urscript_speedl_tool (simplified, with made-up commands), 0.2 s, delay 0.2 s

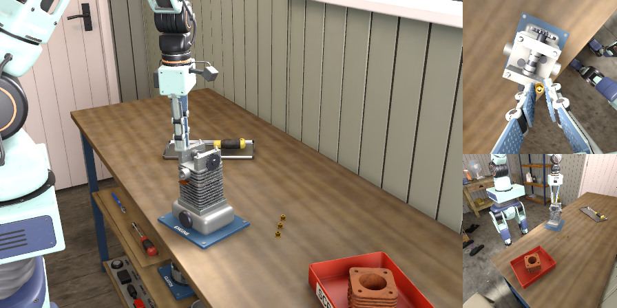R -126 456 1098, -1 100 0, -16 0 -99, 17. Base. Camera 680, -1 41 91, 100 3 0

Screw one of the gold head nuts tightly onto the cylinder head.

speedl(in_tool([0.000, 0.001, -0.002, 0.02, 0.02, -2.07]), a=5)
rq_move(223)
set_base([0.000, 0.000, 0.00])
